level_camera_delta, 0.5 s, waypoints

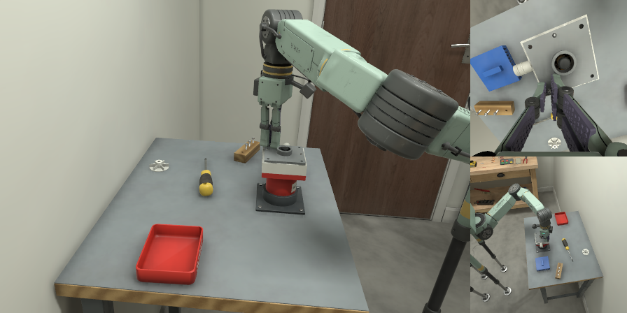R 97 335 804, 0 100 -1, -43 -1 -90, 7. Base. Camera 473, 2 43 90, 100 -4 0

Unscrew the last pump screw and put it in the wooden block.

R499500507501368501493 B500500500
